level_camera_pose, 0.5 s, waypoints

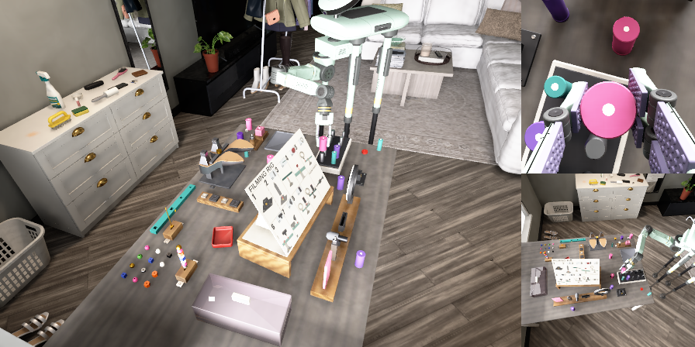R 253 911 1370, -7 87 -49, -99 0 14, 36. Base. Camera 1063, -4 62 78, 100 6 0
R563728593493587451401500514036 B500500500

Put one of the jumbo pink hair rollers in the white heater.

R563741591493587451401500514028
